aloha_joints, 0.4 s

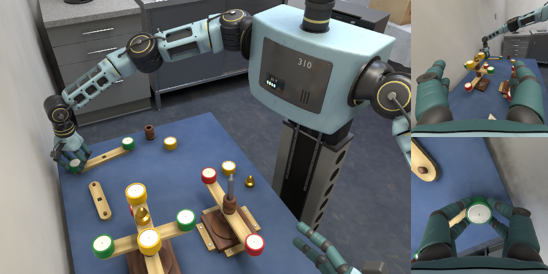R joints 76 44 -106 35 -74 65 -141, 559 -482 33, 3 0 -100, 66 -76 1, 23, tips 20 -20 130, 19 20 130, -19 19 130, -19 -20 130. L joints 24 52 -4 82 136 -86 8, 497 278 331, 16 -99 -7, -98 -15 -13, 112, tips 19 66 131, 19 -66 131, -19 -66 131, -19 66 131. Torso joints 739. Base. Camera 760 390 808, -51 -57 -65, -74 68 -1
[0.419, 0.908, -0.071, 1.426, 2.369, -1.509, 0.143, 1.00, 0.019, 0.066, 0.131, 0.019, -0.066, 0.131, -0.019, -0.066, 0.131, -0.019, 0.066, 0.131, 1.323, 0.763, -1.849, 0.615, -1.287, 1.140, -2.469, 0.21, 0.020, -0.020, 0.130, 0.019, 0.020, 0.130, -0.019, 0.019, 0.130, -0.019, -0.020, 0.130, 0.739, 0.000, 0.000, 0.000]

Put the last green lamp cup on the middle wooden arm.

[0.428, 0.904, -0.078, 1.421, 2.365, -1.509, 0.145, 1.00, 0.019, 0.066, 0.131, 0.019, -0.066, 0.131, -0.019, -0.066, 0.131, -0.019, 0.066, 0.131, 1.289, 0.720, -1.836, 0.533, -1.268, 1.135, -2.509, 0.07, 0.018, 0.000, 0.122, 0.020, -0.012, 0.113, -0.018, -0.012, 0.114, -0.018, 0.012, 0.113, 0.739, 0.000, 0.000, 0.000]
